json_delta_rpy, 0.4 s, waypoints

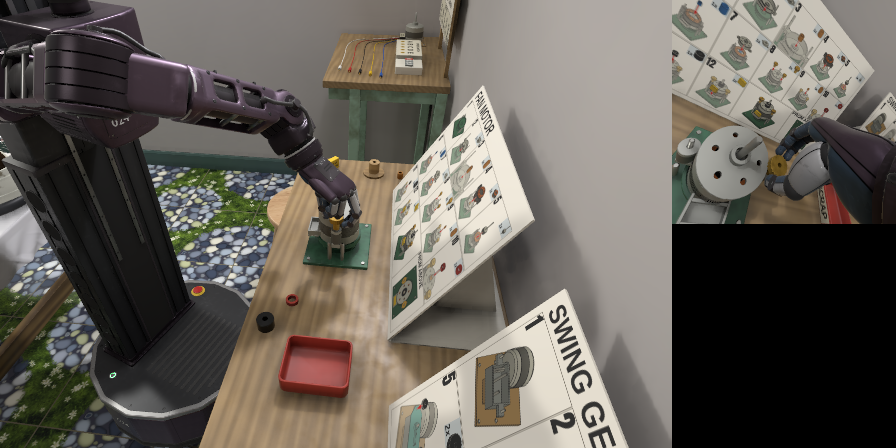R 559 15 111, 0 -1 -100, 100 1 0, 27, tips 14 19 104, 20 58 105, 5 60 105, -8 35 49, -19 34 45. Base. Camera 826 -517 578, -35 69 -63, 89 45 0

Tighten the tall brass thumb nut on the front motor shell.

{"arm": {"position": {"x": -0.4, "y": -0.1, "z": 0.4}, "rotation": {"roll": 0.4, "pitch": 0.3, "yaw": 43.0}, "grip": 0.37, "thumb": {"thumb_x": -1.3, "thumb_y": -1.3, "thumb_z": 0.0}, "index": {"index_x": 0.1, "index_y": 1.4, "index_z": 0.0}, "middle": {"middle_x": 0.0, "middle_y": 0.4, "middle_z": 0.0}, "ring": {"ring_x": 0.0, "ring_y": 0.0, "ring_z": 2.4}, "little": {"little_x": 0.0, "little_y": 0.0, "little_z": 2.6}}}
